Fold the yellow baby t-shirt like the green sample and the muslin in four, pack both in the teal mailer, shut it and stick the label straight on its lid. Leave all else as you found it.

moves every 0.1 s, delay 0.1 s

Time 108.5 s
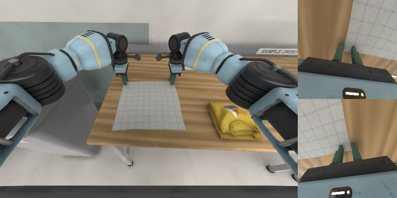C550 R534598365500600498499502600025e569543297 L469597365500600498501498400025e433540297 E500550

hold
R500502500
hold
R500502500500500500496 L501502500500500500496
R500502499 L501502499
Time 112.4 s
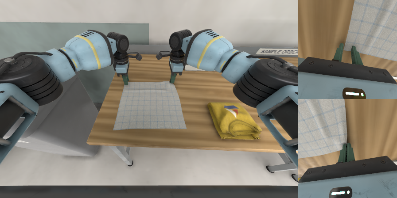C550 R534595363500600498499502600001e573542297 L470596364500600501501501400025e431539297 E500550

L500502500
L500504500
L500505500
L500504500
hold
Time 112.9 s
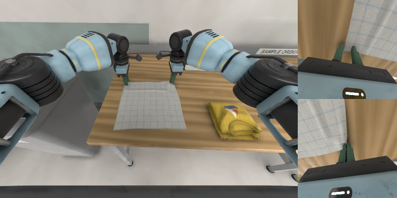C550 R534595363500600498499502600001e573542297 L470598364500600501501501400025e431540297 E500550

hold
L500504499500500500496
L500504498500500500492
hold
L500504499500500500495
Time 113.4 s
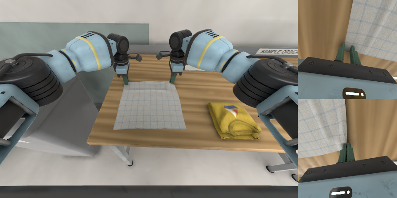C550 R534595363500600498499502600001e573542297 L470598364500600501501501400017e430540297 E500550

L500504498
L500504498500500500497
L500504497
L500504497500500500496
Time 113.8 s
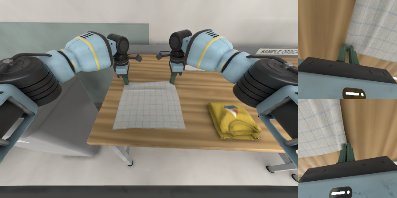C550 R534595363499600498499502600001e573542297 L470597363500600501501501400010e429540297 E500550

L499504497
L499504498
L499504498
L499504497
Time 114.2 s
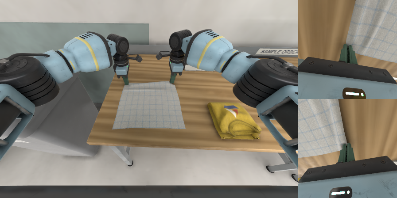C550 R534595363499600498499502600001e573542297 L471597362500600502501502400003e428540296 E500550

hold
hold
L499504500500500500495
hold
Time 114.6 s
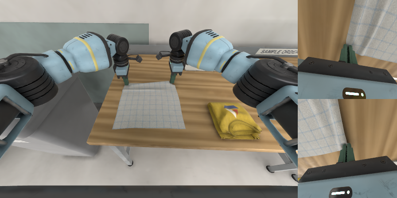C550 R534595363499600498499502600001e573542297 L471597362500600502501502400003e427540296 E500550

hold
hold
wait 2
R501499499 L498503499
R501498498 L498502498
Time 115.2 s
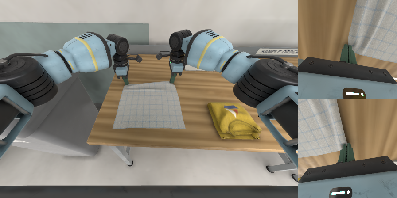C550 R534595362499600498499502600001e574542297 L471597362500600502501502400001e427540296 E500550

R501497497501500500500 L498499496
R501496494 L498496493
R501494492502500499500 L498492491501500501500
R501492490502500499500 L498489490
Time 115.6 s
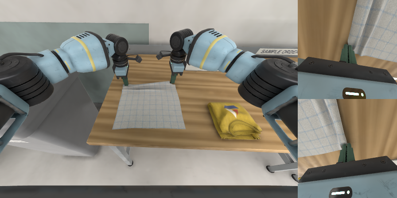C550 R534593360500600500499500600001e578541296 L471596359500600503500503400001e423539296 E500550

R502489487502500499500 L498486487501500501500
R502487484503500499500 L498483485501500501500
R502485482503500499500 L498481483502500501500e483484495
R502484481503500500500 L498480481
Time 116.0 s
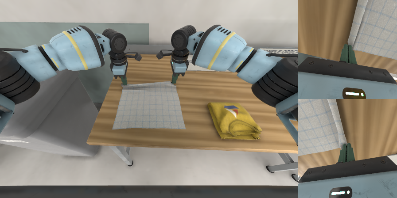C550 R534589355501600504499496600001e584539295 L470590354499600505500505400001e418536294 E500550

R502481480503500499500 L498478480502500501500
R502479480503500499500 L498477480502499501500
R501477479504500499500 L498475479503499501500
R501476478505500499500e516484493 L498475478504500502500
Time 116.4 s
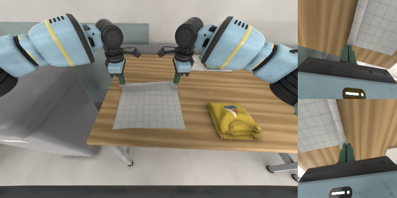C550 R535579345502599510499490600001e594535292 L470579345498600510501510400001e410528291 E500550

R501476477505501498500 L498476477505500502500
R501477477505501498500 L498477476505500502500
R501480477505500499500 L498480477505500502500
R501483478505500499500 L499483478505499502500
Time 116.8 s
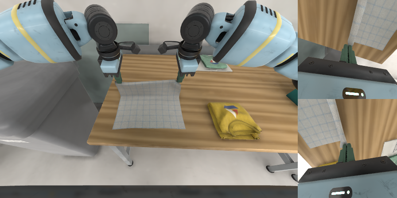C550 R535570335504598518499482598001e600529289 L470570335496598518500518402001e404523287 E500550

R502488479505500498500 L499489479505499502500
R501494480505500498500 L499495479505500502500e491491493
R501500481505501498500 L498501481505500502500
R501505483506501498500 L498506483506499503500
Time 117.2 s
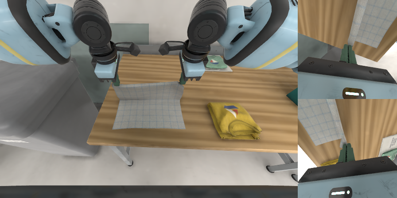C550 R535567327506596526499474597001e603528287 L470567326494596526500526403001e400519285 E500550

R501511484506501498500 L499511484506499503500
R501515485506501498500 L499514484506499502500
R501517485506500498500 L498517485505499502500
R501518485506500498500e502505499 L498518486505499502500
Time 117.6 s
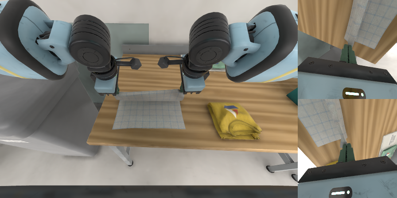C550 R535572320508593535499465594001e606530286 L470572320491593535501535406001e398521284 E500550

R501518486505501498500e501503500 L499518486506499503500e501504502
R501517486505501498500 L499517485506499503500e502502502
R501515486506501498500 L499516486505499502500e504501502
R501516486505501498500 L498516486505499502500e504506503
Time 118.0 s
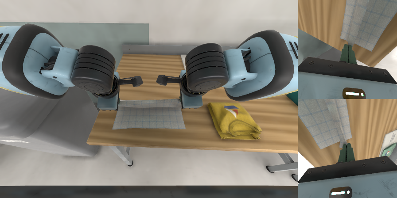C550 R535579314511590543499457590001e606532286 L470579314488590542501543410001e399522285 E500550

R500514486505501498500 L498514486505499502500e504504503
R501512487505501498500 L498513487505499502500e507505504
R501510488505501498500 L498511488504499502500
R501509490504501499500 L499509490503499502500
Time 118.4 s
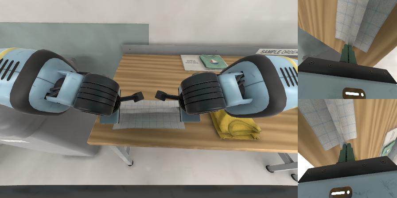C550 R535586309514586550499450587001e604535288 L470586309486586549501550413001e401526287 E500550

R501508492502500499500 L499508492503499502500
R501505494502500499500 L498505494
R501504495 L498504496502500501500
R501503497501501499500 L498503497
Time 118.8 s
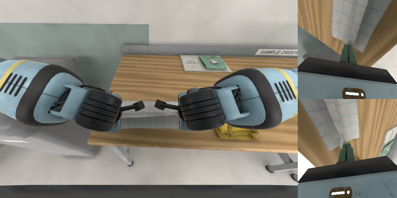C550 R535588307514584552499447585001e604537288 L470589306485584552501553415001e402527288 E500550

hold
L499500499500499501500
L499500500
hold
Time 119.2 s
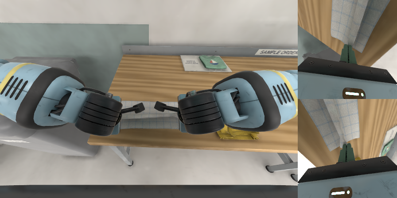C550 R535589306515584553500447585001e603537288 L470589306485584552501553415001e403527288 E500550

hold
R501501499 L498501499500500501500
R501503498 L498503498
R501505497501500499500e497499501 L498505496501499501500
R501506496502501499500e495496502 L498506494
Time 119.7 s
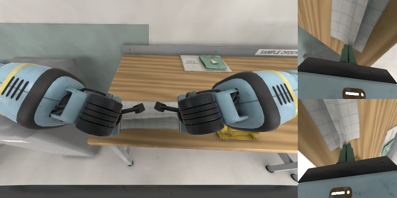C550 R535589306515584553500447585001e603537289 L470590305485584553501553415001e403528288 E500550

R501507495502501499500e495495502 L498507494502499502500
R501507495e495496502 L498507494
R501507495501500498500e495499503 L498507494501500502500
R501507494501501498500e493503503 L498507494501499502500
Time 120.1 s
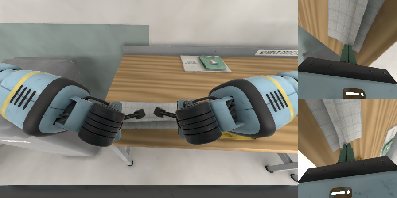C550 R535592304516582555499445583001e601535290 L470592303483582554501555417001e405530290 E500550

R501506494501501499500e493500502 L498505494
R502506494501501499500e494497502 L498506493501499501500
R502505494e494494502 L498506494
R501504495501501499500e493493503 L499505495501499502500
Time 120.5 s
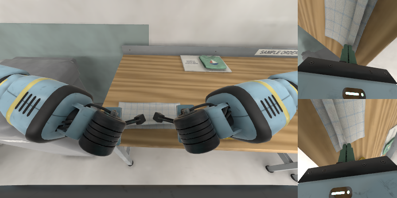C550 R535595302517581556500443582001e598535291 L470595300482581556501557418001e407532291 E500550

R501504496 L498504496
R501502497 L498502497
hold
R502502499
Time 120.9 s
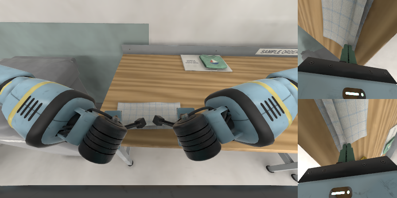C550 R535595300518581557500443582001e597533291 L470595298481581556501557418001e409532291 E500550

hold
R502501499500500499500
R501500499500500499510 L498500500500500501510
R501500499498500499508 L498500499498500501509
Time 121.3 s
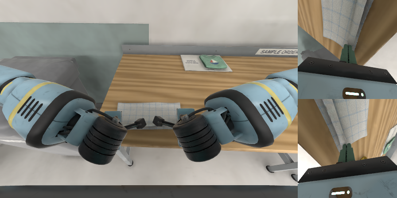C550 R535595300518580557499443582002e597533291 L470595298481581556501557418002e409532291 E500550

R501499499496500500507 L499499499496500500506
R500499497494500500500 L500499497495500500500
R500500495493500500500 L500500494493500500500
R500501493492501499500 L500501493492500500500
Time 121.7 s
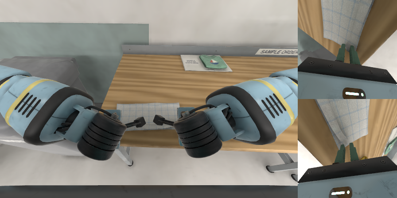C550 R535595299518584551499448585015e598533290 L470595297481584551500552415015e407531290 E500550

R500501491491500499500 L500501491491499500500
R499501488490500500500 L501501489490500500500
R500502487489500500500 L501501487489500500500
R500501487489500500500 L500500487490500500500e498499498
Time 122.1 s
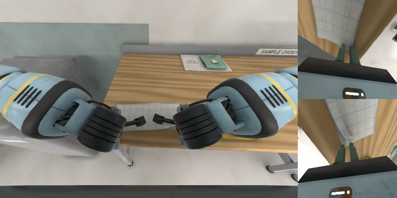C550 R535595295519589541499459591015e599533290 L470596294481589540500541409015e406532290 E500550

R501500487490500500503 L500499487490500500503e498497499
R501499486491500500500 L500498487491500500500
R501496484491500500505 L500496488491500500505
R499488489491500501500 L501488491491500498500
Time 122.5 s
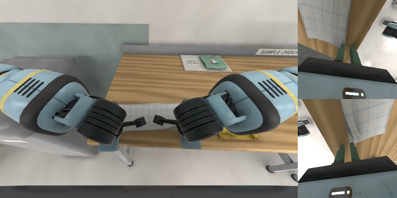C550 R535595288519595525499475597022e600533289 L470595287480595525500526403022e405531289 E500550

R500486492490500502504 L501485493490500498504
R500478498491500502500e508487494 L500478499491500498500
R501474503492500502500e507484494 L500473503492500498500
R501480505494501502500 L498480505494502497500
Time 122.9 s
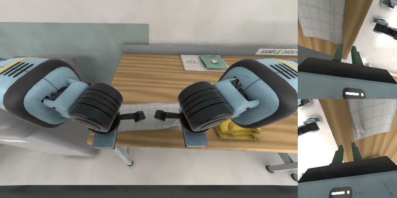C550 R535589286516598512499488599026e603530288 L470589286483598512501512401026e401528287 E500550

R502489504497503502500 L495490506496503498500
R504488507499507503500 L492488511498506498500
R506486509499509504500 L490486514498509497500
R507484510499510504500 L488484516498510496500
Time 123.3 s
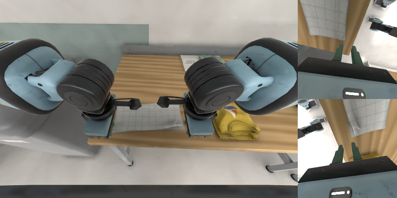C550 R536581289513599506507493599026e608527285 L467582289487599507494506400026e395527284 E500550

R506483511498511504500 L487483516497510495500
R506483512498511505500 L487483516497510495500
R506483512498511505500 L487483517497510496500
R507483511499511505500 L487483516497510496500
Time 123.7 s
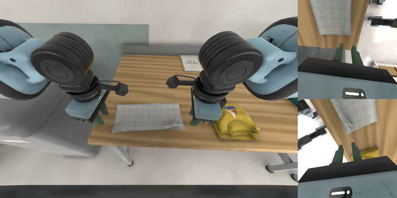C550 R539574293506600502523496597026e613526281 L462574296495600504479503402026e388527278 E500550

R506484510499510504503 L488484515498509496503
R504488508499508503500 L491488511498507497500
R503493505499505502500 L494492507499504498500
R502497502 L497497503500502499500
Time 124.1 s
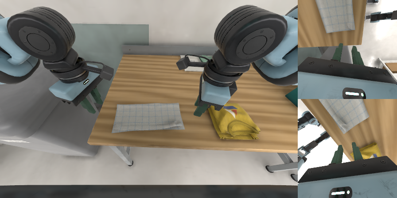C550 R541568297501600500536500593029e616525279 L457568301500600500467500405029e384527275 E500550

L499499501
hold
hold
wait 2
R498500500500501500500 L500500502500501500500
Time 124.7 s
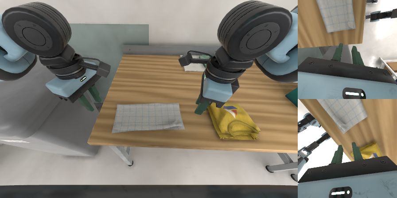C550 R542568298500600500537500593029e616525279 L456568302500600500466500406029e384527275 E500550

R494500500501503500500 L500500504499502500500
R489500500501505500500 L501501506499505500500
R485500500501507501500 L501501508499507499500
R479501499501510501500e485493509 L501501512499509499500
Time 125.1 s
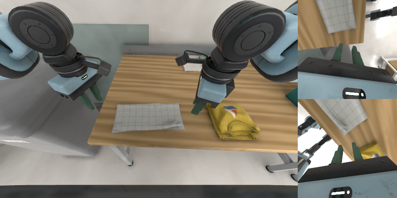C550 R537568297500600501543499590029e612524281 L457568304501600499460499408029e385527276 E500550

R474501499502513500500e479491512 L501502514498512499500e504501504
R469502499502515500500e473491514 L501504516498514498500e505501506
R465504499502517501500 L502505517498516498500
R464505498502517501500 L503507517498516498500
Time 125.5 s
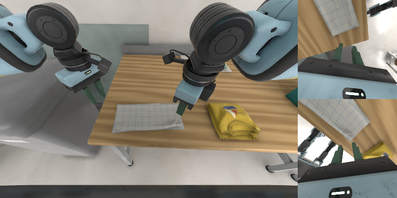C550 R524569297500600504562497578029e601520287 L457569311502600495442497418029e388529279 E500550

R464505498503517501500 L503508516498516498500
R464505499503518501500 L503509514498516498500
R463506499502518501500 L503509512499517498500
R463507499502517501500e464494508 L503510511499517498500
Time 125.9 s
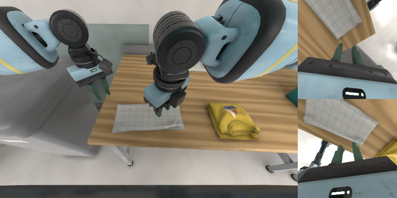C550 R508571296501600507581495559029e585519292 L459573317503600490424496435029e391532282 E500550

R464508498503517501497 L504511509498516498500
R463508498503517501497 L504512507498516499500
R463510498502517501500 L504512505498516499497e509504506
R462513499502517501500 L505513503498516498500e506505504
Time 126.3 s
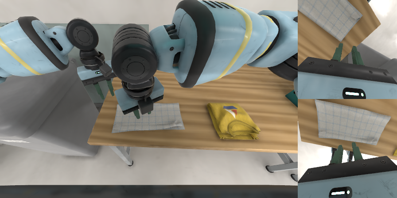C550 R492575295503599510593494536029e568517295 L460578320502599486410496456026e395535285 E500550

R461516500503517501500 L505514501498516497500e506507504
R461520501503517501500 L505518501499516497500
R462522501503517501500 L506520501500516497500
R468524501502514500500 L506522500500515497500
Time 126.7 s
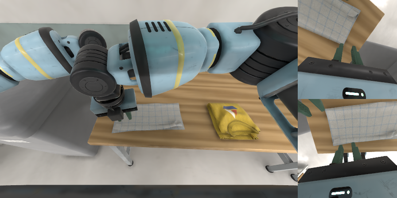C550 R476583295505599513599494510026e550521294 L463586321502599483402498480026e397539286 E500550

R476523501502510500500 L505520500500513497500
R484521500 L505517500500510498500
R489518500501501500500e488520500 L504514500500508498500e502506501
R493513500e493521501 L503510500500505499500
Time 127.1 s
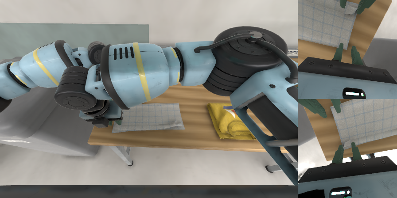C550 R468592296507599514600493501026e540528293 L465593321502598482400502496026e399543287 E500550

R496508500500500500500e497516501 L501506500500503499500
R498503500
hold
hold
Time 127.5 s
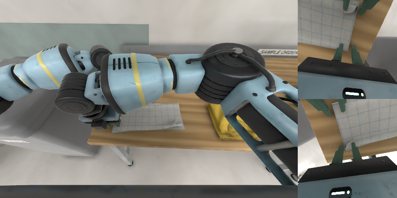C550 R466594296507599514600493501026e539532293 L465595321503598482400503499026e399544287 E500550

hold
R500503501 L501502501
R499506501 L501505501
R499508500 L501507501
R499509500 L501508501
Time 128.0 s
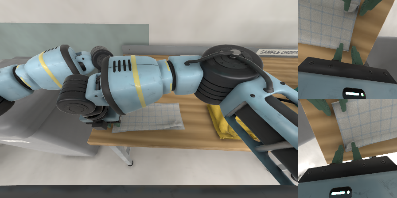C550 R466596296507599514600493501026e539533293 L466596321503598482400503499026e399544287 E500550

R499509500 L501507500
R500507500 L500506500
hold
R500501500
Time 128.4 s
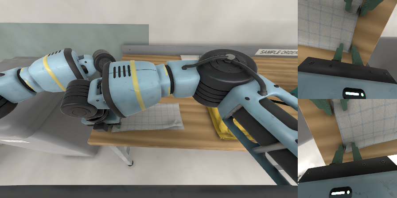C550 R466599296507599514600493501026e539535293 L466599322503598482400503499026e399546287 E500550

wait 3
R500501500 L500502500
R500502500
hold
hold
R501502500500500500496 L501502500500500500496
R502502500500500500491 L501502500500500500492
L502502500
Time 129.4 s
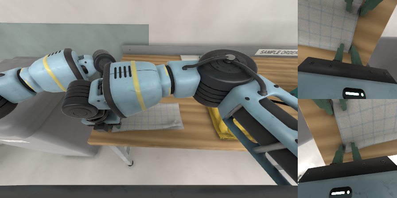C550 R466599296506599514600493501018e539535294 L466599322503598483400503499018e399546287 E500550

R502501500500500499496 L502502500500500501495
R503501500
R502501500500500500496 L502502500500500500496
R502501501
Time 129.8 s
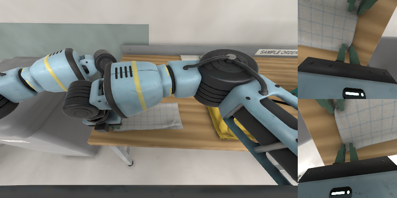C550 R467600296507599514600493501010e540535294 L467598322503598483400503499010e400546288 E500550

R502501501499500500497 L503503500500500500497
R503501501
R503501500500500500495 L503503500
R502501500 L503503500
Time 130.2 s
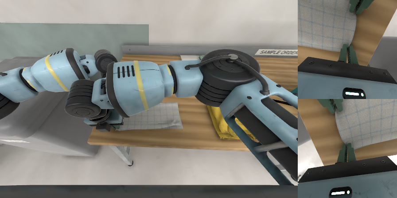C550 R468599296507599514600493501002e541535294 L467598322503599483400503499006e401546288 E500550

R502501501 L503502500
hold
hold
R501501500
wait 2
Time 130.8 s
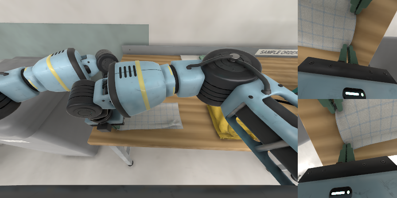C550 R468599296507599514600493501002e541535294 L468598322503599483400503499006e401546288 E500550

hold
L501502500
R501500500500500501500 L502501500500500501500
R502497500500500503500 L502499500500500502500
R503495500500500504500 L503497500500500503500
R505492500500500505500 L506493500500500504495
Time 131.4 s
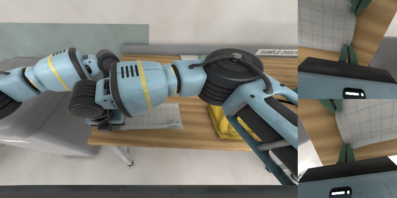C550 R469599296504599514600496501002e544535295 L469598322501599483400500499005e403545289 E500550

R508490501500500506500 L508490500500500505500
R511487501500500508500 L512487500499500506500
R514485500500500510500 L515485500499501507500
R518483500499500511500 L518483501500501509500
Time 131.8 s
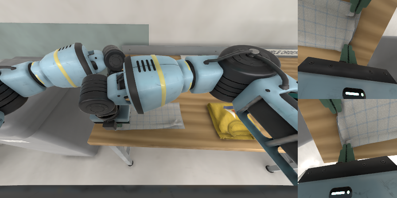C550 R473594296494599514600506501002e555533297 L473593322493598482400493499002e411541292 E500550

R521481500499500511500 L520482501500500510500e534477510
R521481500500500511500 L521481501500500509500e535469508
R521481500500500511500e542497497 L521480501500500509500e535467505
R520481500499500511500 L520481500500500509500e536469502
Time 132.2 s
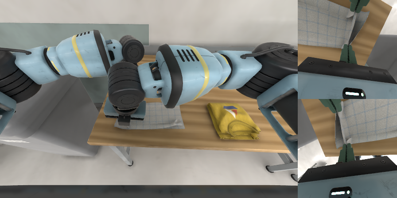C550 R482585296477596514597523501002e573532297 L481585322479596482402479500002e425530295 E500550

R519481500499500512500 L519481500500500508500e535471499
R518483499500500512500 L518483501500500508500e536477498
R517484500500500511500 L518483501500500508500e537480496
R517483501500500511500 L518482501500500508500e537481494
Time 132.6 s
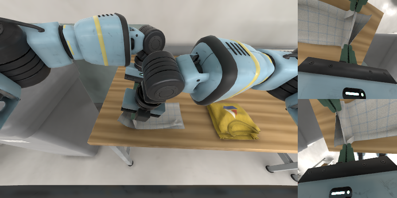C550 R490578296461591514592540501002e590534293 L490577322467593482406466499002e441519295 E500550

R517485500499500511500 L517484501500500507500e533486493
R515486500500500510500 L515486501501500506500e530488493
R513490500500500508500 L512490501500500505500e526492493
R508492500500500506500 L508492501500500504500e518493493
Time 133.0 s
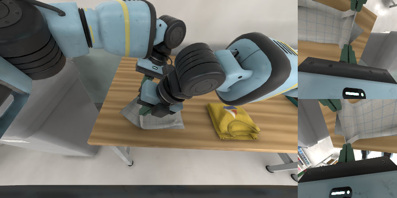C550 R496572296448585514585552501002e601536289 L496571322459589482409458499002e451515293 E500550

R505495500 L505495500e511495496
R502498499500500502500 Le506496498
hold
hold
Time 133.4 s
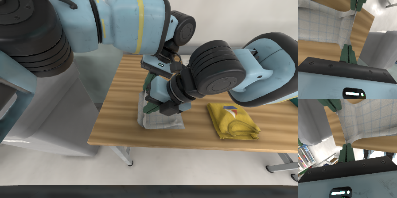C550 R499569296443581514582558501002e607537286 L499569322456588482411455499002e457512290 E500550

hold
hold
hold
hold
